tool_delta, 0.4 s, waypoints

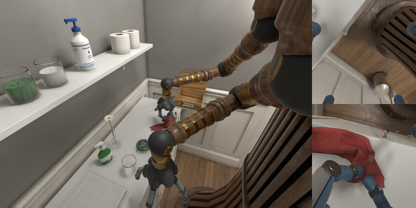R 68 718 841, 1 100 0, -80 0 -60, 1, tips 0 -12 175, 115 0 177, 0 8 173, -124 0 174. L 12 646 305, 0 100 0, 42 0 91, 195, tips 0 110 179, 110 0 179, 0 -110 179, -110 0 179. Base. Camera 789, 0 58 82, 100 1 0

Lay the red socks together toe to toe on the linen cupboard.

R482539535499500523499t500505497i500500500m500495497r495500497 L500500500500500500500 B500500500
